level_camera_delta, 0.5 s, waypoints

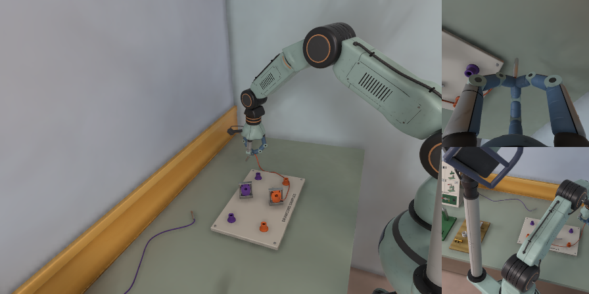R 74 587 1016, -5 99 9, 42 -6 90, 0, tips 0 -7 133, 6 5 133, -6 4 133. Base. Camera 1460, -5 47 88, 100 10 0

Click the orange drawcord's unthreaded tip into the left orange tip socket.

R586474456519463504507t500515488i482488482m518489482 B500500500
